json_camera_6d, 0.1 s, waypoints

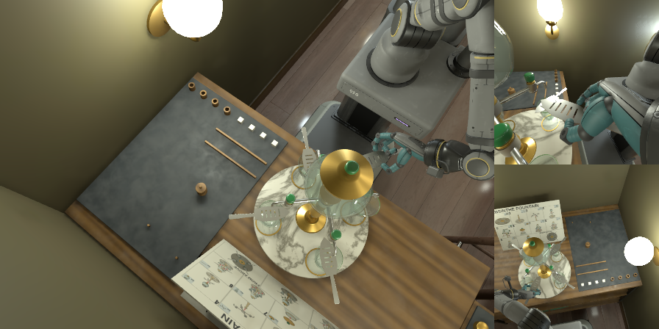R 309 -15 846, -59 46 66, -32 -89 33, 21, tips 15 15 91, 14 60 92, 5 37 56. Base. Camera 1044, 0 -34 -94
{"arm": {"position": [0.309, -0.015, 0.846], "rotation": [-0.741, 0.021, -0.671, -0.323, -0.887, 0.329], "gripper": 0.021, "thumb": [0.015, 0.015, 0.091], "index": [0.014, 0.060, 0.092], "middle": [0.005, 0.037, 0.056]}, "base": [0.000, 0.000, 0.000]}

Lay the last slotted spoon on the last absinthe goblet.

{"arm": {"position": [0.338, 0.062, 0.897], "rotation": [-0.757, -0.045, -0.652, -0.234, -0.913, 0.334], "gripper": 0.006, "thumb": [0.015, 0.017, 0.090], "index": [0.014, 0.056, 0.091], "middle": [0.005, 0.037, 0.056]}, "base": [-0.001, 0.000, 0.000]}
